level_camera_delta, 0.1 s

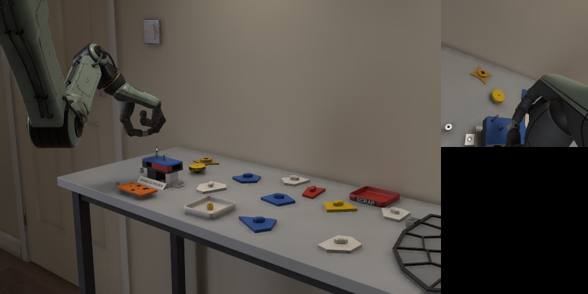R -211 369 1614, 7 100 2, 95 -8 29, 3, tips 22 39 128, 25 69 130, 8 53 76, -13 52 68. Camera 499, 0 24 97, 100 1 0

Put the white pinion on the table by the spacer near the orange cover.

R453501492500500500497t501504498i500497499m500499501r500500500
